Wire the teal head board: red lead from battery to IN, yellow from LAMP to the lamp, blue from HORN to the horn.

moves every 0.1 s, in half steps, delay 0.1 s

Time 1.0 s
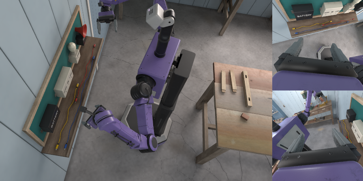C560 R475744493511528405402517494094e549719568 L462757359458580543557486581094e537778329

hold
R503502500501498501500
R507512499504494507500
R518530499508486517500
R531552498513472531500e494510506
R545576501519458546500e490516510
R555594508523444559500e487520510
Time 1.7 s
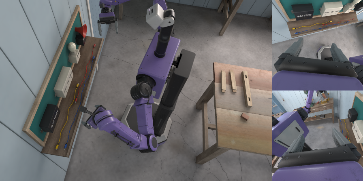C560 R480752493519537409402502480094e548720569 L462757359458580543557486581094e537778329

R565612518527428569500e486524511
R569624531527412577500e486526511
R571632545525396581500e483530514
R564634564522380584500e483532514
R552630578519366584500e483534514
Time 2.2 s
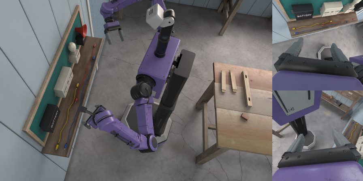C560 R492776498538565435437467430094e545727572 L462757359458580543557486581094e537778329

R535620591518354580500e484536512
R513606598518346571500e484536512
R492590602523342561500e484538512
R472570598526340553500e486536511
R455550592530344543500e488536511
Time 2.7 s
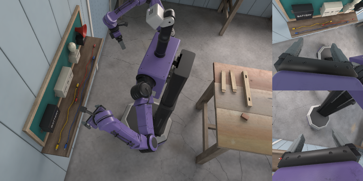C560 R497800518535593492553473420094e542735575 L462757359458580543557486581094e537778329

R444528584535354533500e493534510
R438510571539366526500e494530508
R435494557542382521500e494532508
R437482544542398515500e496526507
R446476533541416511500e496524507
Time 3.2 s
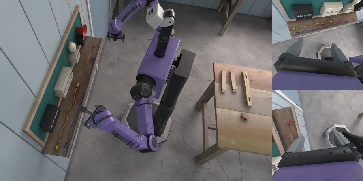C560 R483803535494592539599502512094e541742577 L462757359458580543557486581094e537778329

R456476523535434508500e498516504
R467478515528452506500e498514504
R479484509518468505500
R489492505511484503500
hold
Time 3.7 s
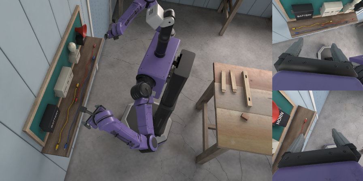C560 R476799539474582550589500546094e541745578 L462757359458580543557486581094e537778329

hold
R500498500500500500500
hold
hold
R500500500
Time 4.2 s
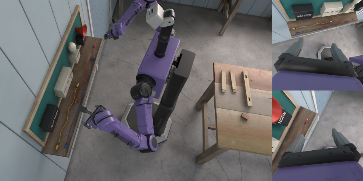C560 R476799539473582551588500547094e540745578 L462757359458580543557486581094e537778329

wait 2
L495494518500494500460
L489488538497486500460
L481480570496476501460
L475476593494466500475
L468482611493460501500
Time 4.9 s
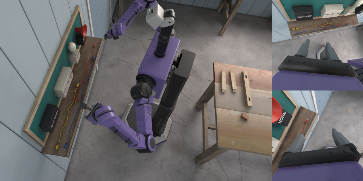C560 R476799538473582551589500547094e540745578 L460755366455581538549487586033e530777328

L462492619493454501500
L459504622493454501500
L460512624496454501500
L462522622496454501500
L462530619494456503500
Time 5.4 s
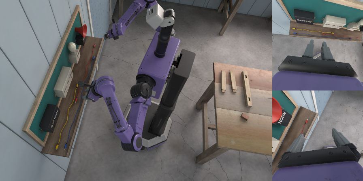C560 R476799538473582551589500547094e540745578 L450755394445582514515492599029e509765330

L465542617493458501500
L468552614494462500500
L472566610497464500500
L476576606497468500500e393460585
L482588597497472500500
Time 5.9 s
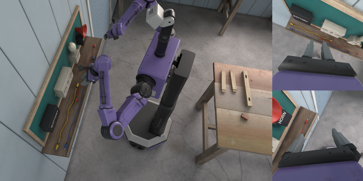C560 R476799539473582551589500547094e540745578 L444765416443582496488497599029e484751343

L485596592497478500500
L490604585497480500500
L491606580497482500500
L494604575497484500500
L493594568500486500500
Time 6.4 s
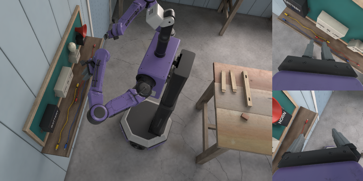C560 R476799539473582551589500547094e540745578 L441788437445582483470500595029e467750363

L495574552500490500500
L496552537500492500500
L498528518
hold
hold
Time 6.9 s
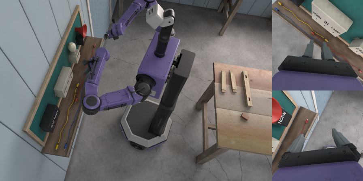C560 R476799539473582551588500547094e540745578 L440799445446582480465500594029e461754372

hold
hold
B500500503
B500500509
B500500517
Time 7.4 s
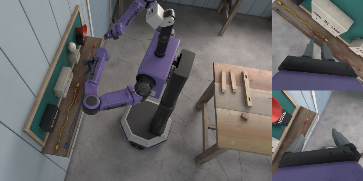C560 R475799538473582551588500547094e539745578 L440799444446582479464500593029e462754371

B500500525
L500502497 B500500532
R499500499 B500500539
R499500499 B500500545
B500500551
